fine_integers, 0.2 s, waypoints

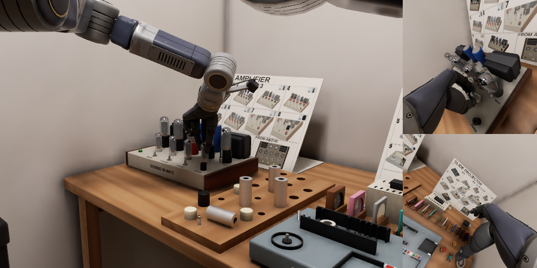R 483 -313 331, 0 0 -100, 100 0 0, 96, tips 15 -12 123, 21 106 124, 4 106 125, -13 107 122, -28 104 102. L 557 300 96, 3 4 -100, -39 -92 -5, 12, tips 14 -32 124, 24 -58 126, 7 -60 125, -10 -43 56, -22 -42 51. Base. Camera -147 -355 342, 71 67 -22, 69 -73 0
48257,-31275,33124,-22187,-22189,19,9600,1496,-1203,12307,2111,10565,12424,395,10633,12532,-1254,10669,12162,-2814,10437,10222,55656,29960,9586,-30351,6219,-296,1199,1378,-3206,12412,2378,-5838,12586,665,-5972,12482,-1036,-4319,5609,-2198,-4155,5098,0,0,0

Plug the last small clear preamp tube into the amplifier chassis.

48174,-31263,33169,-22191,-22184,-4,9600,1492,-1200,12307,2112,10562,12425,393,10631,12533,-1256,10666,12164,-2815,10434,10224,55661,29957,9995,-30349,6257,-323,0,1745,-5952,11334,2071,-4281,11985,585,-4770,11936,-1071,-4272,5568,-2130,-4079,5171,-6,1,-1
